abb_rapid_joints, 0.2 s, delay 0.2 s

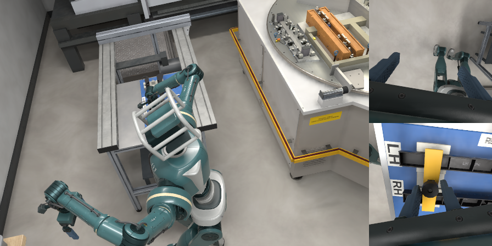R joints 54 110 -81 109 -87 63 -32, 246 -551 77, -1 0 -100, 52 -85 0, 37. L joints -10 133 35 97 136 -101 29, 366 316 447, 0 0 -100, 0 -100 0, 110. Torso joints 385. Base. Camera -219 858 1560, 15 -67 -73, -99 -7 -14
T_ROB_R: MoveAbsJ [54.1,109.6,-81.4,108.8,-87.0,62.9,-32.3], vmax, fine, tool0;
T_ROB_R: g_MoveTo 36.9;
T_ROB_L: MoveAbsJ [-9.8,133.4,34.7,97.1,135.8,-100.5,29.2], vmax, fine, tool0;
T_ROB_L: g_MoveTo 110.0;
Set_torso [384.8];
Set_base [0.0,0.0,0.0];

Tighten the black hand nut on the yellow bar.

T_ROB_R: MoveAbsJ [53.8,109.5,-80.9,108.7,-86.9,63.5,-88.8], vmax, fine, tool0;
T_ROB_L: MoveAbsJ [-9.8,133.5,34.8,96.9,135.8,-100.7,29.1], vmax, fine, tool0;
Set_torso [383.5];
Set_base [-0.2,0.0,0.0];
